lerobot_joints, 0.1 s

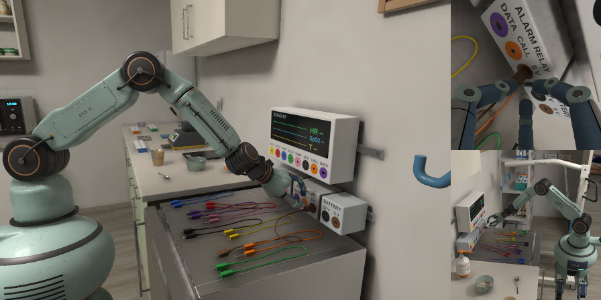R joints 111 51 90 120 22 -72, -229 -725 116, -2 -80 -60, -84 -31 45, 22, tips 0 -20 146, 15 9 145, -16 9 146. Torso joints 281. Base. Camera -911 -195 483, 90 -37 -24, -38 -93 0
{"j1.pos": 110.5, "j2.pos": 50.5, "j3.pos": 90.5, "j4.pos": 119.6, "j5.pos": 22.4, "j6.pos": -71.5, "grip.pos": 15, "thumb_x.pos": 0.0, "thumb_y.pos": -20.3, "thumb_z.pos": 145.7, "index_x.pos": 15.2, "index_y.pos": 8.8, "index_z.pos": 145.2, "middle_x.pos": -16.4, "middle_y.pos": 9.4, "middle_z.pos": 145.6, "t1.pos": 281.2, "forward.pos": 0.0, "left.pos": 0.0, "turn_left.pos": 0.0}

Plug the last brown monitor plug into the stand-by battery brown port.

{"j1.pos": 111.2, "j2.pos": 46.9, "j3.pos": 92.5, "j4.pos": 100.0, "j5.pos": 18.9, "j6.pos": -63.0, "grip.pos": 15, "thumb_x.pos": 0.0, "thumb_y.pos": -21.3, "thumb_z.pos": 146.7, "index_x.pos": 18.2, "index_y.pos": 10.8, "index_z.pos": 146.2, "middle_x.pos": -18.4, "middle_y.pos": 10.4, "middle_z.pos": 146.6, "t1.pos": 281.2, "forward.pos": 0.1, "left.pos": 0.1, "turn_left.pos": 0.0}
